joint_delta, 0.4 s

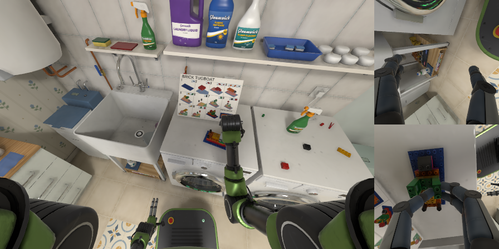R joints -6 8 122 -19 -92 -157, 527 -214 945, 4 -1 -100, -91 41 -4, 9, tips 0 -12 144, 12 14 146, -12 14 146. L joints -7 -34 74 -2 -34 8, 202 220 512, 72 0 -69, -69 0 -72, 126, tips 0 75 145, 12 -74 147, -12 -74 147. Torso joints 595. Base. Head 0 52. Camera 106 0 1595, 62 0 -78, 0 -100 0

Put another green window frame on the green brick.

R508519483514474493491t500526485i500480491m500479491 L500500499500500500500 B500500500
